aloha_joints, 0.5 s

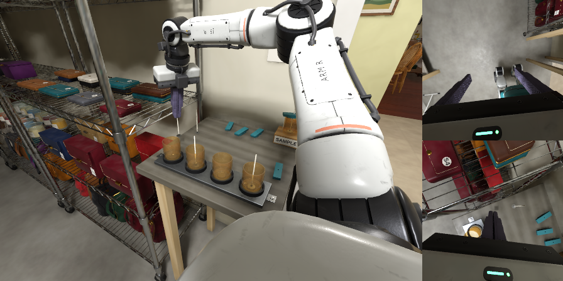R joints -29 127 19 72 -63 73 -151, 517 -557 127, 23 -14 -96, -51 -86 0, 1. L joints 160 23 -132 75 149 -106 36, 396 192 329, 0 0 -100, 0 -100 0, 128. Torso joints 215. Base. Head -61 31. Camera 114 -79 388, 42 -75 -52, -87 -49 0
[2.799, 0.409, -2.296, 1.314, 2.597, -1.849, 0.627, 1.00, -0.500, 2.212, 0.338, 1.253, -1.100, 1.281, -2.644, 0.01, 0.215, 0.000, 0.000, 0.000, -1.063, 0.544]

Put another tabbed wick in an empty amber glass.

[2.799, 0.408, -2.296, 1.313, 2.597, -1.849, 0.627, 1.00, -0.286, 2.274, 0.338, 1.431, -1.070, 1.415, -2.489, 0.00, 0.215, 0.000, 0.000, 0.000, -1.062, 0.544]
